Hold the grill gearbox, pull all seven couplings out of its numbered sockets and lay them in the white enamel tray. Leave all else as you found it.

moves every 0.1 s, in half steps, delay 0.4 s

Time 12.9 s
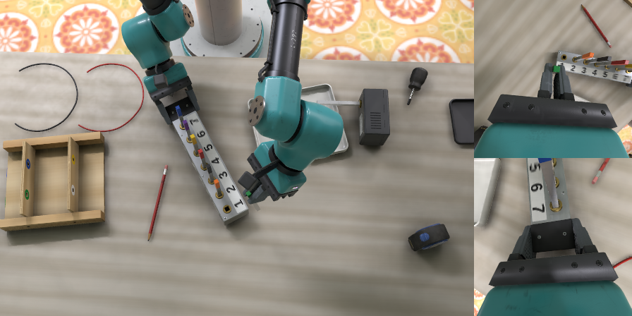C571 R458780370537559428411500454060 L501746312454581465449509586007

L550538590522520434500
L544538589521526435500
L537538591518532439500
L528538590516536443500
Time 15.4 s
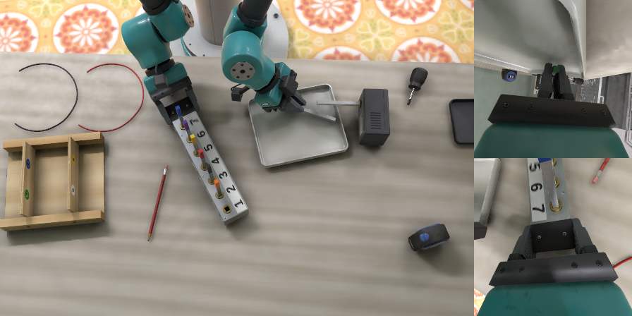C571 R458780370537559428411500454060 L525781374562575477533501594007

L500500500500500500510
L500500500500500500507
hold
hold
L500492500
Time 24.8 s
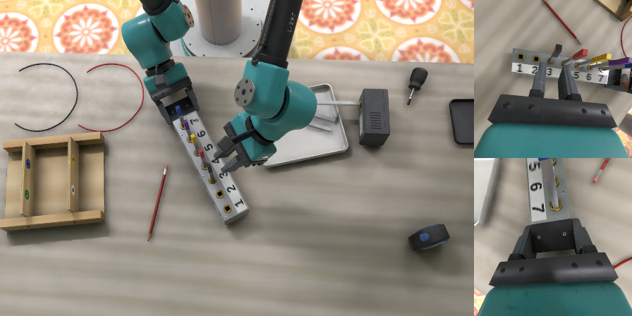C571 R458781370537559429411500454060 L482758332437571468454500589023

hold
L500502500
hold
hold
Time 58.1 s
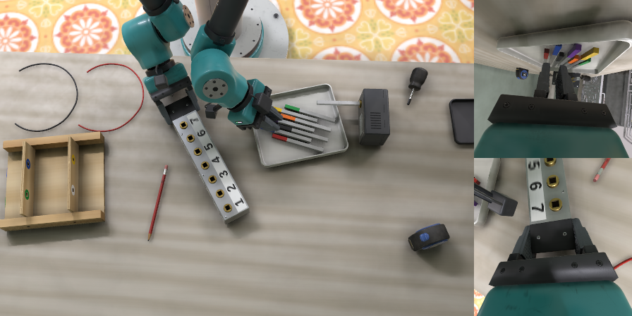C571 R458781370537559429411500454060 L511773362563574479532500595016

R533500516500526500500 L590452528500500500540
R532500519500526500500 L593458528502500499538
R532500519500524500500 L584468527
R529500517500524500500 L575476524
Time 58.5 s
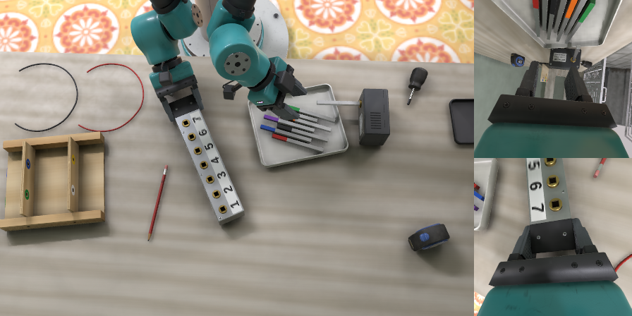C571 R460781371532559426408500461060 L521758365563574478532500595047

R522500514500518500500 L557482516
R513500508500510500500 L534490511
R507500503 L515496504
hold
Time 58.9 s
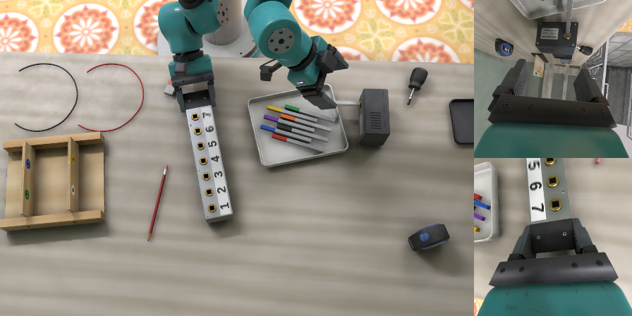C571 R467781375513559420401500484060 L543748371563574479532500595088

hold
hold
R500500500500500500518
hold
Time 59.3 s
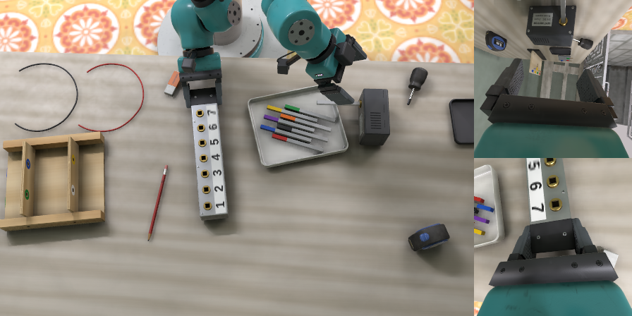C571 R470781377508559420400500490060 L549747373563574479532500595094

hold
L501500502
R500494500
R500484500
R501468502
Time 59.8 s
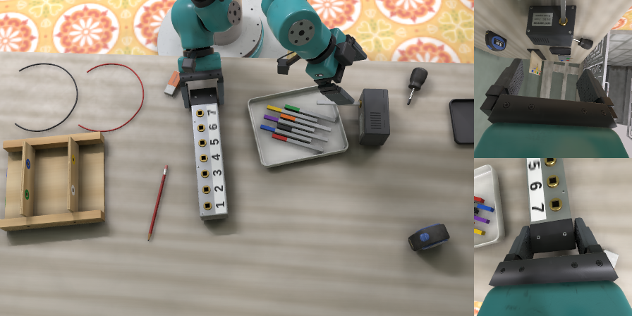C571 R470781377508559420400500490073 L549747373564574479532500595094

R501450504
R498436508
R495428511
R495428518500500500516
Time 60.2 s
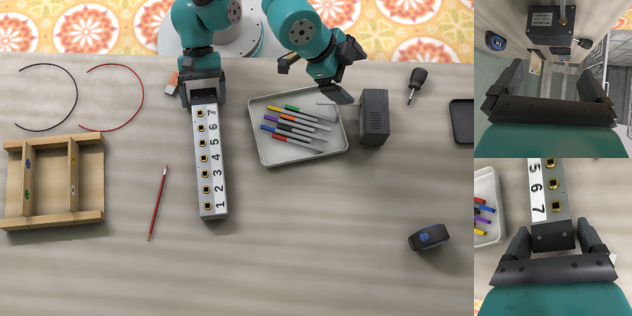C571 R470780377508559420400500490078 L550747373564574479532500595094

R494430526
R492436535
R491444540
R492460537
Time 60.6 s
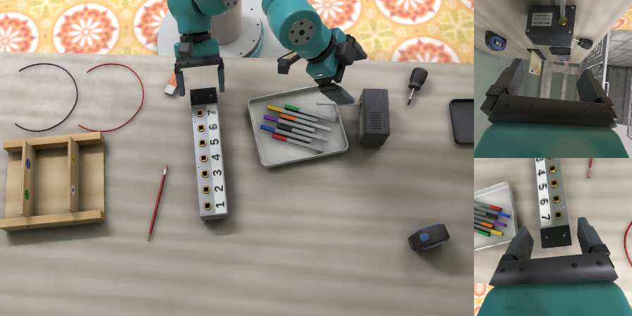C571 R470766379508559420400500490078 L550747373564574479532500595094

R493474529
R494488516
hold
hold
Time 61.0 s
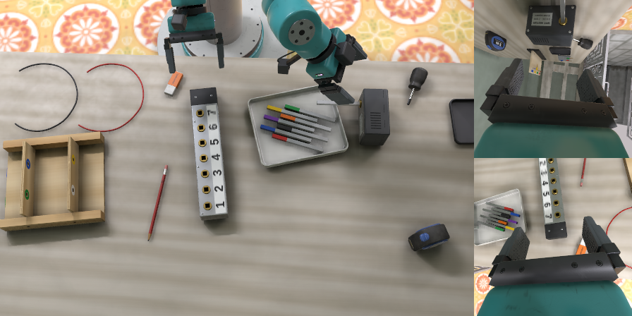C571 R468752386508559420400500490094 L550747373564574479532500595094

hold
hold
hold
hold
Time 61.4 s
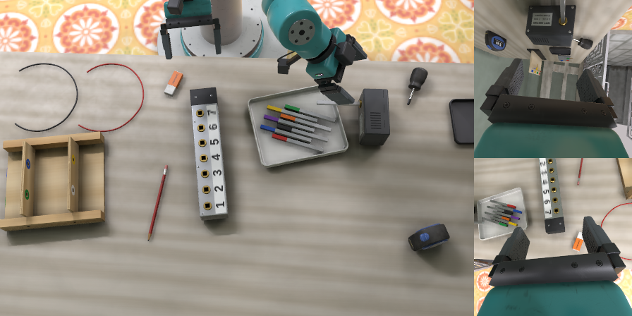C571 R467749390508559420400500490094 L550747373564574479532500595094

hold
hold
hold
hold
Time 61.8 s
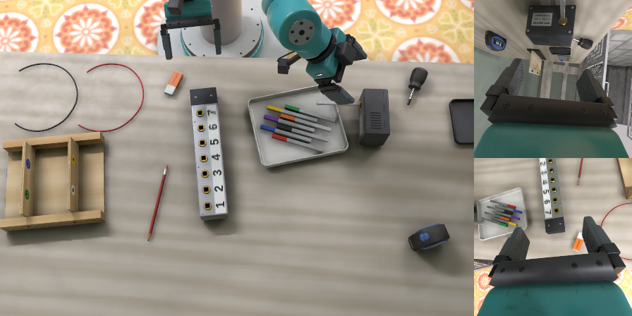C571 R467749390508559420400500490094 L550747373564574479532500595094

hold
hold
hold
hold
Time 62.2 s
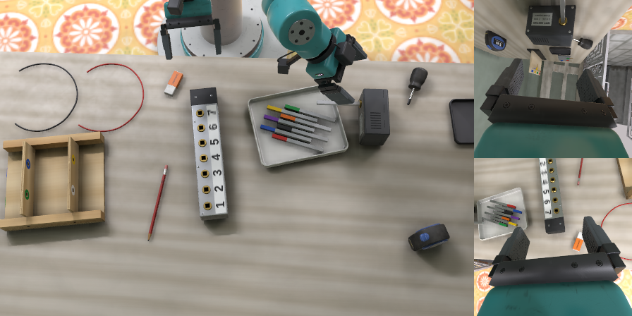C571 R467749390508559420400500490094 L550747373564574479532500595094

done
